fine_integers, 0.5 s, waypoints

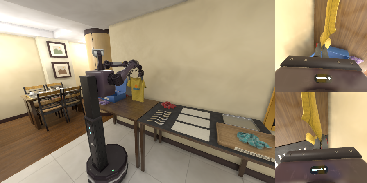R 714 -114 404, 34 0 -94, 94 1 34, 3. L 712 127 404, 34 1 -94, -94 -1 -34, 2. Base. Camera -664 -966 656, 80 55 -26, 56 -83 -3
71436,-11367,40441,20255,20417,3586,254,71189,12714,40414,-20406,20195,-3505,243,0,0,0

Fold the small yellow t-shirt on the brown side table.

71628,-11390,40183,20263,20422,3585,20,71454,12728,40170,-20409,20201,-3498,16,9,-41,-1
